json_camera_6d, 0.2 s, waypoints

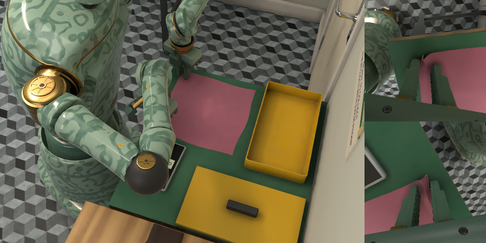R -69 5 1253, 1 58 82, -79 -49 36, 17. L 3 -151 1362, 2 57 82, 79 50 -37, 17. Camera 1041, 0 -57 -82
{"right": {"position": [-0.069, 0.005, 1.253], "rotation": [-0.610, 0.650, -0.453, -0.792, -0.492, 0.361], "gripper": 0.017}, "left": {"position": [0.003, -0.151, 1.362], "rotation": [0.616, -0.657, 0.435, 0.787, 0.496, -0.366], "gripper": 0.017}}

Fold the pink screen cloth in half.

{"right": {"position": [-0.071, 0.005, 1.255], "rotation": [-0.603, 0.656, -0.454, -0.797, -0.492, 0.349], "gripper": 0.008}, "left": {"position": [0.002, -0.151, 1.365], "rotation": [0.613, -0.659, 0.436, 0.789, 0.497, -0.360], "gripper": 0.009}}
